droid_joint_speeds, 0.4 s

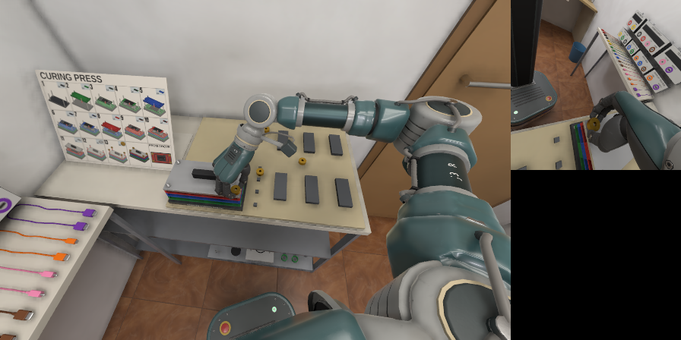R joints 81 50 -88 111 114 -67 -61, 407 -57 107, 0 0 -100, -42 91 -1, 19, tips 14 30 123, 24 64 125, 6 64 125, -10 40 61, -21 40 55. Torso joints 609. Base. Head -17 53. Camera 124 -25 571, 57 -17 -80, -29 -96 0

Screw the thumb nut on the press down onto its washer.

[0.11, 0.35, -0.21, 0.62, -1.20, 0.72, 2.21, 0.96, 0.000, 0.000, 0.000, 0.000, 0.000, 0.000, 0.000, 0.000, 0.000, 0.000, 0.003, -0.008, -0.001, 0.000, -0.006, -0.002, 0.000, 0.000, 0.000, 0.00, 0.00]
